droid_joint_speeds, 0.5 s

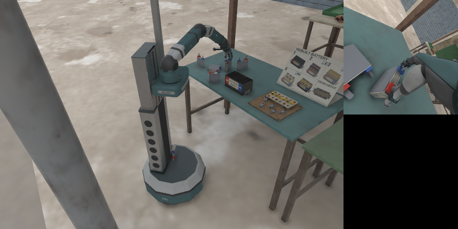R joints -65 64 63 15 -16, 370 675 938, 16 -4 -99, 22 98 0, 96, tips 15 -13 123, 21 106 124, 4 106 126. Torso joints 730. Base. Camera 550 -1361 1919, -28 74 -61, 95 29 -9

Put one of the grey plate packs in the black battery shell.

[0.03, -0.45, 0.67, -0.33, 0.46, 0.00, 0.000, 0.000, 0.000, 0.000, 0.000, 0.000, 0.000, 0.000, 0.000, 0.000, 0.000, 0.000, 0.000]
